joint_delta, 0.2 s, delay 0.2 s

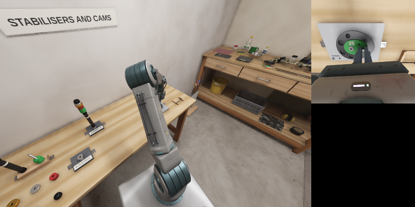R joints 0 38 -38 99 30 54 113, 530 -233 51, 0 2 -100, 30 -95 -1, 7. Torso joints 448. Base. Camera -4 108 645, 63 -37 -68, -51 -86 0

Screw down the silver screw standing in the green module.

R447532415500566529821493 B500500500
